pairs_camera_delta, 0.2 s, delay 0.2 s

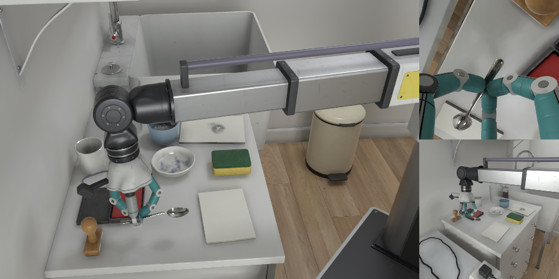R -144 162 861, 11 88 46, -13 -45 89, 4, tips 0 -14 132, 5 4 132, -8 5 132. Camera 699, -1 -80 -60

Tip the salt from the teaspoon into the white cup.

position x=+0 y=+39 z=+29 rotation rx=+0.3 ry=-0.1 rz=+0.2 grip=-4 thumb thumb_x=+0 thumb_y=+3 thumb_z=-2 index index_x=-4 index_y=-3 index_z=-3 middle middle_x=+3 middle_y=-1 middle_z=-2
